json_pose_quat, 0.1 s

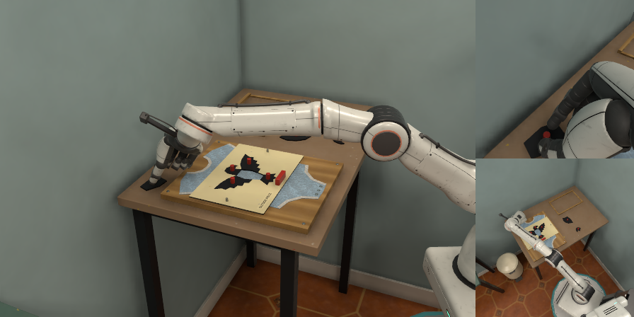R 903 -216 32, 49 -2 -87, -5 -100 -1, 6, tips 22 47 177, 22 86 178, 9 62 105, -14 57 94, -30 56 85. Base. Camera 651 978 745, 2 -87 -49, -100 -1 -3
{"arm": {"position": [0.903, -0.216, 0.032], "rotation": [0.003, 0.967, -0.025, 0.254], "gripper": 0.006, "thumb": [0.022, 0.047, 0.177], "index": [0.022, 0.086, 0.178], "middle": [0.009, 0.062, 0.105], "ring": [-0.014, 0.057, 0.094], "little": [-0.030, 0.056, 0.085]}, "base": [0.000, 0.000, 0.000]}

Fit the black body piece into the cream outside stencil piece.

{"arm": {"position": [0.908, -0.217, 0.022], "rotation": [0.004, 0.966, -0.024, 0.256], "gripper": 0.005, "thumb": [0.022, 0.048, 0.177], "index": [0.022, 0.085, 0.178], "middle": [0.009, 0.062, 0.106], "ring": [-0.014, 0.057, 0.095], "little": [-0.029, 0.055, 0.085]}}
